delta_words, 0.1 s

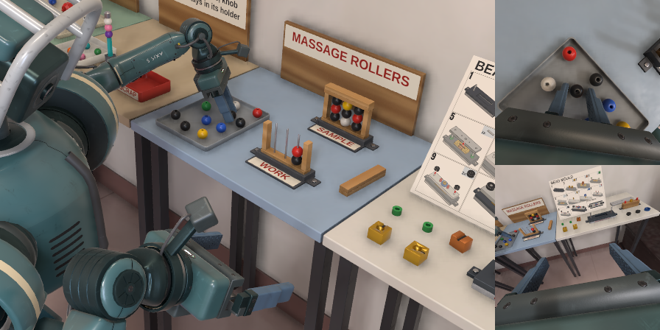R 22 547 619, 65 42 63, 69 0 -72, 110. L -7 798 1440, 39 92 -6, -14 -1 -99, 33. Base. Camera 820, 2 55 84, 100 -4 0

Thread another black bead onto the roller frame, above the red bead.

L right 0 close 33 B500500500
